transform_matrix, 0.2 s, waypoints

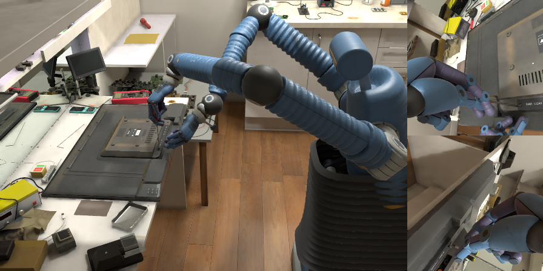R 846 66 81, 85 -8 -53, 3 99 -10, 3, tips 17 29 144, 16 58 142, 6 34 82, -9 31 70. L 861 62 173, -10 12 -99, -82 -57 1, 0, tips 17 -51 142, 24 -37 140, 6 -46 142, -9 -36 58. Camera 533 1428 952, 10 -85 -52, -99 -10 -3
right matrix: -0.532 0.035 0.846 0.846 -0.068 0.994 -0.083 0.066 -0.844 -0.102 -0.527 0.081; gripper: 0.003; thumb: 0.017 0.029 0.144; index: 0.016 0.058 0.142; middle: 0.006 0.034 0.082; ring: -0.009 0.031 0.070
left matrix: 0.564 -0.819 -0.102 0.861 -0.810 -0.573 0.124 0.062 -0.160 0.013 -0.987 0.173; gripper: 0.000; thumb: 0.017 -0.051 0.142; index: 0.024 -0.037 0.140; middle: 0.006 -0.046 0.142; ring: -0.009 -0.036 0.058

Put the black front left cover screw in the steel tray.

right matrix: -0.532 0.035 0.846 0.847 -0.067 0.994 -0.084 0.066 -0.844 -0.102 -0.526 0.081; thumb: 0.015 0.025 0.143; index: 0.015 0.058 0.142; middle: 0.006 0.034 0.083
left matrix: 0.568 -0.817 -0.102 0.859 -0.808 -0.577 0.120 0.064 -0.157 0.014 -0.987 0.194; thumb: 0.014 -0.074 0.134; index: 0.018 -0.027 0.134; middle: 0.004 -0.025 0.131
